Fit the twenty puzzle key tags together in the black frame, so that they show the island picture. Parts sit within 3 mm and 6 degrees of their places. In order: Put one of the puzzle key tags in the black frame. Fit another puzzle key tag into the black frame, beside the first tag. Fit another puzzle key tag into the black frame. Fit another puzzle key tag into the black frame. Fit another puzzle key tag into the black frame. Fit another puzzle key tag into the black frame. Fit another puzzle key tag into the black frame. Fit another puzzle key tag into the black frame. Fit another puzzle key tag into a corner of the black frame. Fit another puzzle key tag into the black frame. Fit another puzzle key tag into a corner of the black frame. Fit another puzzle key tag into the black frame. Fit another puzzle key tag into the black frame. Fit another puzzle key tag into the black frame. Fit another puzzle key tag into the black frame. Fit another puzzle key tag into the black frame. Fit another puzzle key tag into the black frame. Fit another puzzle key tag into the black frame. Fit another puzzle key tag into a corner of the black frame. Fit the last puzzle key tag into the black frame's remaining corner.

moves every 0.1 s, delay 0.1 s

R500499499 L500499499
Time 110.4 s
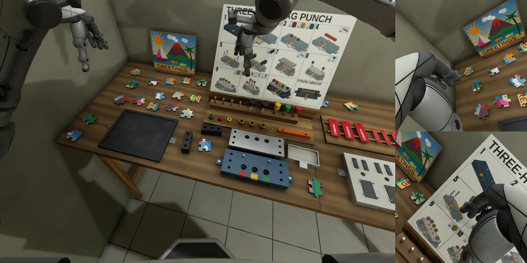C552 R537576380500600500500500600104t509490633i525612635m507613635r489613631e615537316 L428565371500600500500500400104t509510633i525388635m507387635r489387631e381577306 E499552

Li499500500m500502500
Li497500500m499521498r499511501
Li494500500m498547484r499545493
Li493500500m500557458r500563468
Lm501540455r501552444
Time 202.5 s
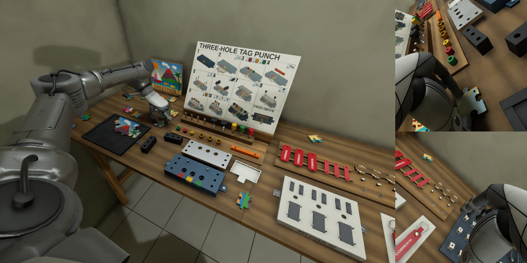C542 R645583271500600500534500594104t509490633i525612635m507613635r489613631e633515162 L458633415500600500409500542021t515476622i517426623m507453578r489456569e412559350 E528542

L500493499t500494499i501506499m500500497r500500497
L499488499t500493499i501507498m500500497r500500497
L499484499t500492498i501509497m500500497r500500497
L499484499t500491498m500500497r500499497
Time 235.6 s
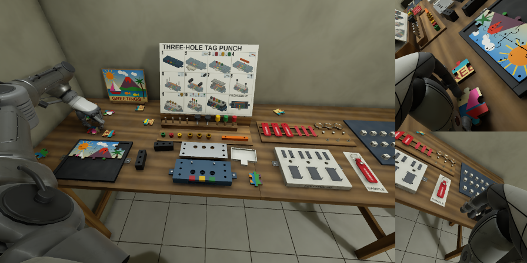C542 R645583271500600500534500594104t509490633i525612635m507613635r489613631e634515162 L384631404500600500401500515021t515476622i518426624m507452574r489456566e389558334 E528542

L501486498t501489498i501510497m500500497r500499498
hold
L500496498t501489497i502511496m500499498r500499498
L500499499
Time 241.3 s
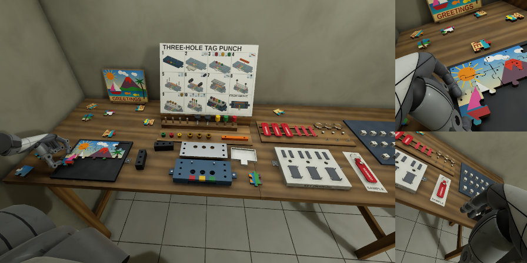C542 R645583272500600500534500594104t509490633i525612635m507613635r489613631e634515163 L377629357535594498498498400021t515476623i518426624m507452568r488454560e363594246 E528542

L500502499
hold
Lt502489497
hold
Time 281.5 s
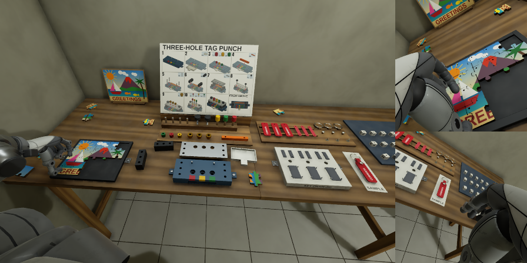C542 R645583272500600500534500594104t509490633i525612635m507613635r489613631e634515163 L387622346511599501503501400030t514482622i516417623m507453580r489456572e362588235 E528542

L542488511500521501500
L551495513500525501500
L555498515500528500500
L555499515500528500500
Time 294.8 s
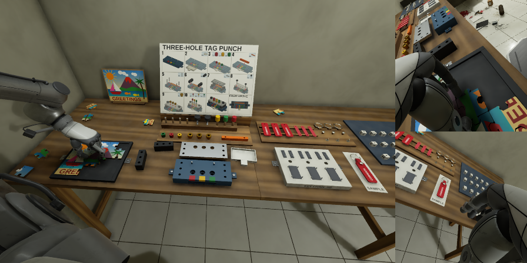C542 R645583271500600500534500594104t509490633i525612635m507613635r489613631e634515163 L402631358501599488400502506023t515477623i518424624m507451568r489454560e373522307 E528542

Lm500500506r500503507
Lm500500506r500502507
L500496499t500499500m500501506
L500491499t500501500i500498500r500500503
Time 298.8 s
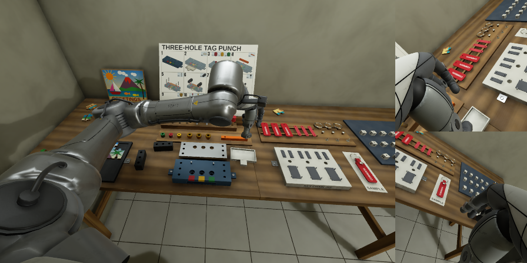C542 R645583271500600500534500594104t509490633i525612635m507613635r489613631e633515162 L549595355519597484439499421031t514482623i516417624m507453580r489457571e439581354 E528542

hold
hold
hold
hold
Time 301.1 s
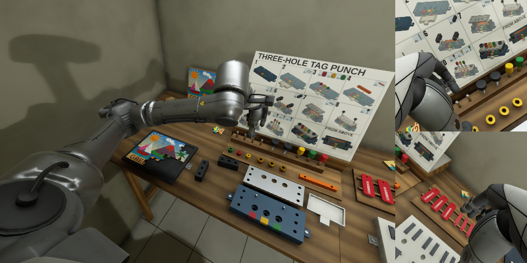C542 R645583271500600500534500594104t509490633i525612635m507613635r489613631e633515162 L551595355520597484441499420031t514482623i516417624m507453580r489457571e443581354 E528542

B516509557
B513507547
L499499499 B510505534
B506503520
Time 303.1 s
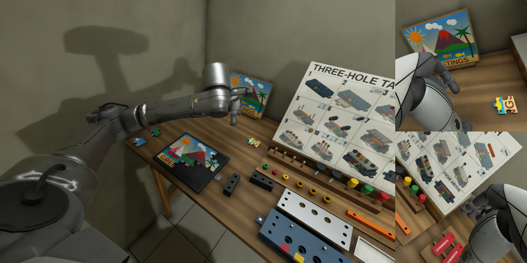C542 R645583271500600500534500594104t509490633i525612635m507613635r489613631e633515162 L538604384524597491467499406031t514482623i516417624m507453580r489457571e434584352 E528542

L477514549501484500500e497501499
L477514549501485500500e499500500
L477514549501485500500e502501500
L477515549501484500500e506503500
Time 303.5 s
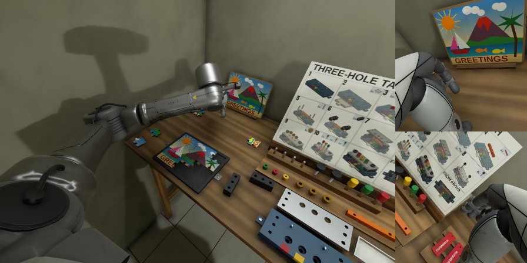C542 R645583271500600500534500594104t509490633i525612635m507613635r489613631e633515162 L531609403525597495485499401031t514482623i516417624m507453580r489457571e432585351 E528542

L478515548501484500500e510502501
L478515548501484500500
L478514549502485500500
L478514548502485500500
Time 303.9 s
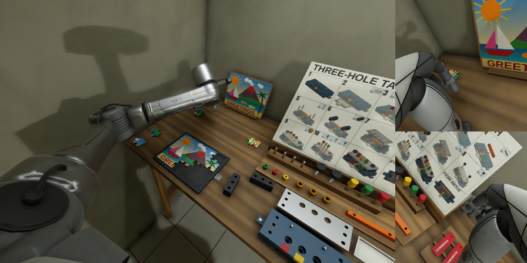C542 R645583271500600500534500594104t509490633i525612635m507613635r489613631e633515162 L521617426526597501511499401031t514482623i516417624m507453580r489457571e435585351 E528542

L479513547501485500500
L480513545501485500500
L483510537502488500500
L488507526502491500500
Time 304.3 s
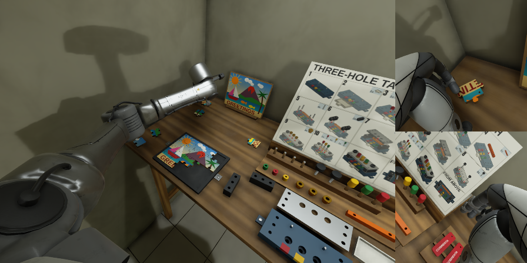C542 R645583271500600500534500594104t509490633i525612635m507613635r489613631e633515162 L512623446525597507531499405031t514482623i516417624m507453580r489457571e444585353 E528542

L493503513
L498500503501498500500
hold
L500499499
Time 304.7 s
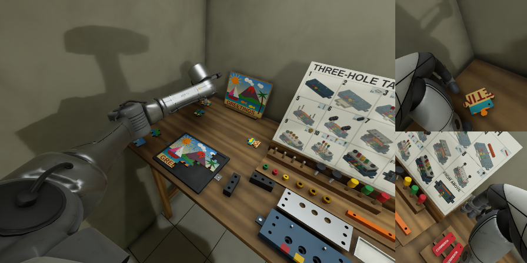C542 R645583271500600500534500594104t509490633i525612635m507613635r489613631e633515162 L510624451524597509536500407031t514482623i516417624m507453580r489457571e449584353 E528542

hold
hold
L502507509500501500500
L504515517500502500500
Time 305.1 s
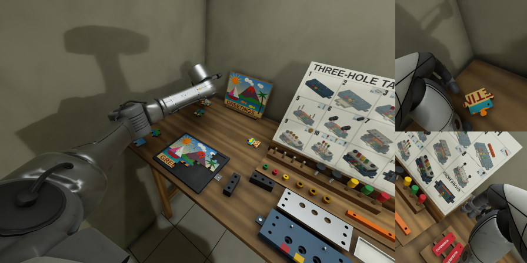C542 R645583271500600500534500594104t509490633i525612635m507613635r489613631e633515162 L510625452524597510536500407031t514482623i516417624m507453580r489457571e449584353 E528542

L504518515
L502517508
L500512503
L499506500
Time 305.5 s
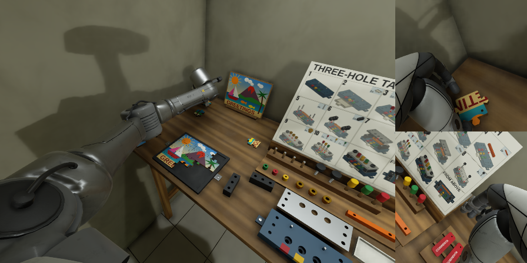C542 R645583271500600500534500594104t509490633i525612635m507613635r489613631e633515162 L512632457524597509535500406031t514482623i516417624m507453580r489457571e458584353 E528542

L499502499
hold
hold
Lt500498500i500502500
Lt501495500i501505500
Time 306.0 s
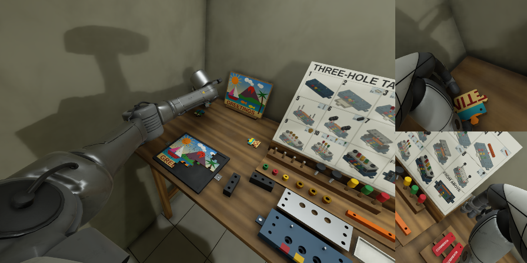C542 R645583271500600500534500594104t509490633i525612635m507613635r489613631e633515162 L512633457524597509535500406031t514482623i516417624m507453580r489457571e459584353 E528542

hold
Li501504500
Li500506500
hold
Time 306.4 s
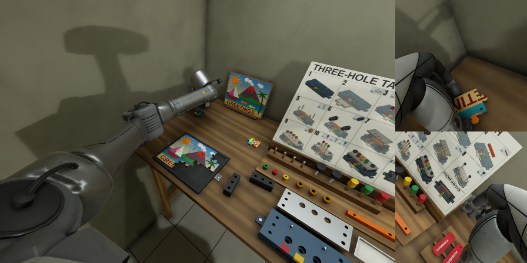C542 R645583271500600500534500594104t509490633i525612635m507613635r489613631e633515162 L512633457524597509535500406024t515477623i517422624m507453580r489457571e459584353 E528542

Lt500497500i500506500
Lt500497499i500502499
Lt500494499i501505498m500500498r500499498
Lt500495499m500500496r500500497
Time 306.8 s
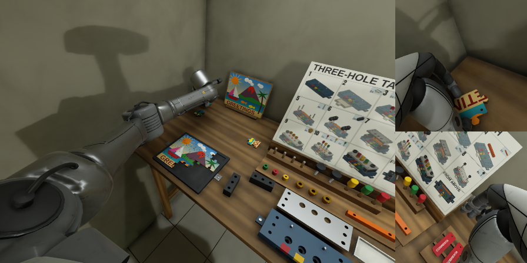C542 R645583271500600500534500594104t509490633i525612635m507613635r489613631e633515162 L512633457524597509535500406021t515477623i517426624m507453580r489457571e459584353 E528542

Lt501494499i501505498r500500497
L499497499t501493499i501506498m500500497r500500497
L499493499t501492499i501507498m500500497r500500497
L499488499t500495499i500505499m500500497r500500497e499493502
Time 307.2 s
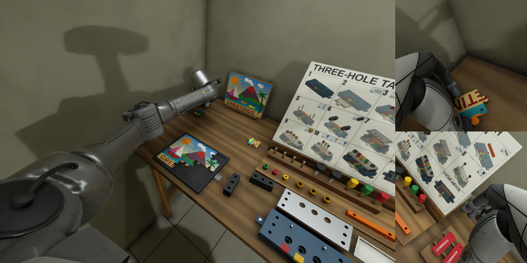C542 R645583271500600500534500594104t509490633i525612635m507613635r489613631e633515162 L512633457524597509535500406021t515476622i518426624m507453576r489456567e459584353 E528542

L499485498t500495499m500500497r500499497e498491503
L499484498m500500497
L498486499t500495499i501505498
L499492499
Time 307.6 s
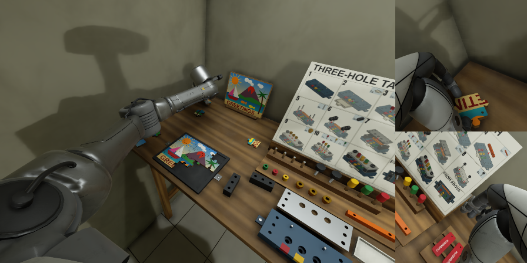C542 R645583271500600500534500594104t509490633i525612635m507613635r489613631e633515162 L512629457524597509535500406021t515476623i517426624m507453573r489456564e457582354 E528542

hold
hold
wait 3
L499498499
hold
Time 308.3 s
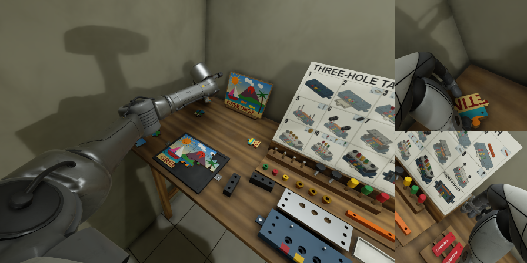C542 R645583271500600500534500594104t509490633i525612635m507613635r489613631e633515162 L512626457524597509535500406021t515476623i518426624m507453571r489455563e457581354 E528542

hold
hold
L502499487500512499500
L506499475500524498500
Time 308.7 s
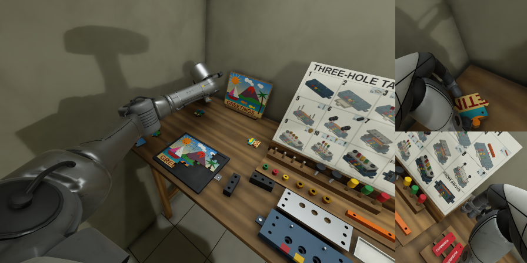C542 R645583271500600500534500594104t509490633i525612635m507613635r489613631e633515162 L512626457524597509533500406021t515476623i518426624m507453571r489455563e457581354 E528542

L507499466500532497500m500499499r500499499
L509499462500536497500t501493499i501506498m500499498
L510499460500538496500t501492498i501507497r500499498e463498496
L512499460499539496500t501491498i501508497m500500498
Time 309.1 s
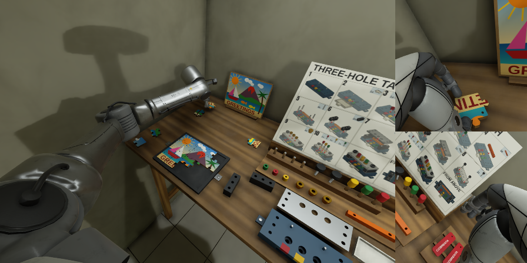C542 R645583271500600500534500594104t509490633i525612635m507613635r489613631e633515162 L517626442528596497487501401021t515476623i518426624m507452570r489454562e441584352 E528542

L512499460498539497500t501490498i501509497
L512499460497540497500t501489497i502511496
L511499460497540497500t501489497r500499499
L510498460497539497500t501489497
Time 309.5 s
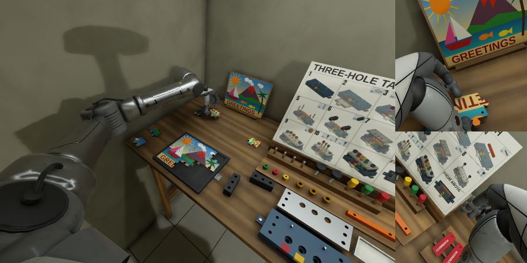C542 R645583271500600500534500594104t509490633i525612635m507613635r489613631e633515162 L521626427526595482443500418021t515476623i518426624m507452568r489454561e431581352 E528542

L508498461496539498500t501490497
L506498461496539498500
L504498461496540498500
L501499462496540499500
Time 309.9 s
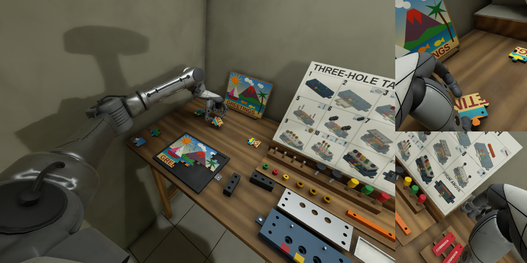C542 R645583271500600500534500594104t509490633i525612635m507613635r489613631e633515162 L524626409512593466405500467021t515476622i518426624m507452568r489453560e436580353 E528542

L499498463496539500500
L497498462496539501500
L494498463496539501500
L491499463496540501500
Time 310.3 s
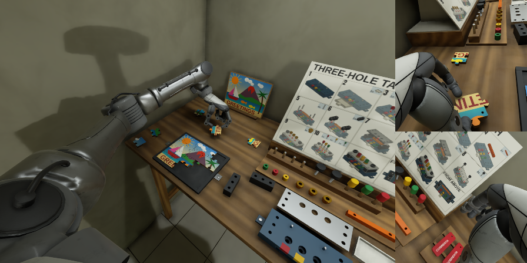C542 R645583271500600500534500594104t509490633i525612635m507613635r489613631e633515162 L523626395494592461401500515021t515476622i518426624m507452568r489453560e446579355 E528542

L487499463497540502500e524495502
L484499463497539503500e516487504
L481498465497539503500e510479505
L477498465497539503500e505476506
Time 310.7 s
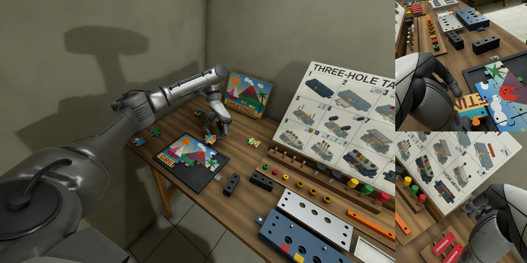C542 R645583271500600500534500594104t509490633i525612635m507613635r489613631e633515162 L516626379468590470429499571021t515476622i518426624m507452568r489453560e453576356 E528542

L474499465498539503500e501475506
L471499466498539503500e497472505
L470499466498539504500e497469504
L469499465499538504500e498467504
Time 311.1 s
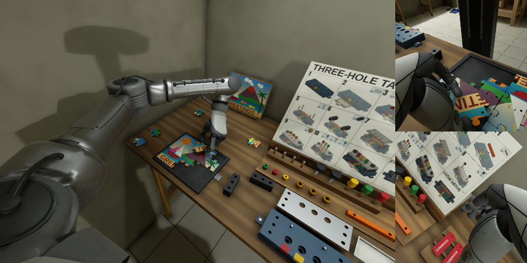C542 R645583271500600500534500594104t509490633i525612635m507613635r489613631e633515162 L505626366453588491478498598021t515476622i518426624m507452568r489453560e452565358 E528542

L469499465499538504500e500464503
L469500466499537503500e504462502
L472501468500535503500e508462500
L476503471500531503500e515466499
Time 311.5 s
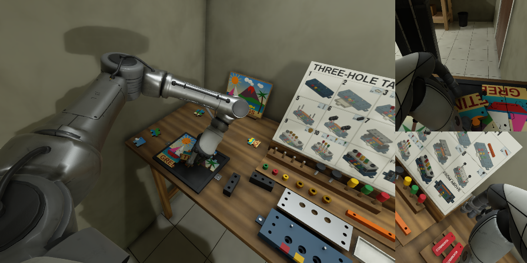C542 R645583271500600500534500594104t509490633i525612635m507613635r489613631e633515162 L493626353452586518532498595021t515476622i518426624m507452568r489453560e451550360 E528542

L481505476500525503500e514480499
L487505481500520502500
L492505488500511501500
Lt501493499i500507498
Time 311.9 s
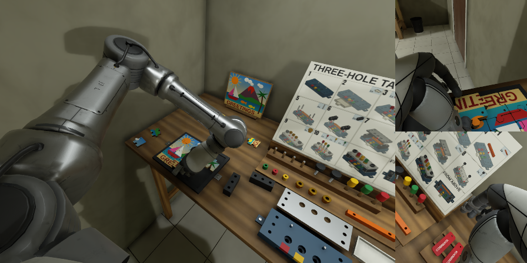C542 R645583271500600500534500594104t509490633i525612635m507613635r489613631e633515162 L487628345458584535562499578021t515476622i518426624m507452568r489453560e455541359 E528542

Lt502495499i500505498
L499499500499500500500m500500501r500501501
Lr500501502
Lm500500502
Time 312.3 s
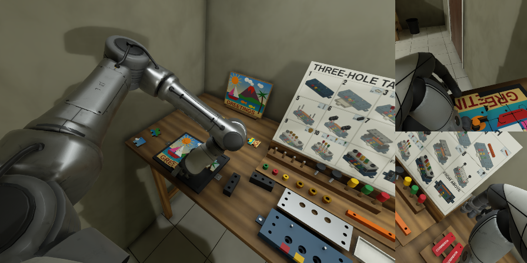C542 R645583271500600500534500594104t509490633i525612635m507613635r489613631e633515162 L487628345458584535563499578021t515476622i517426624m507452568r489453560e455542359 E528542

hold
hold
L499500500
L499501500
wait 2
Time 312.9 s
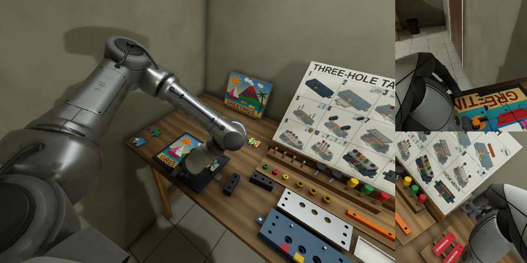C542 R645583271500600500534500594104t509490633i525612635m507613635r489613631e633515162 L487628345458584535563500578021t515476622i517426624m507452570r489454562e455542359 E528542

hold
L499500500
L499501500501500501500
L499502500
hold
L499501500
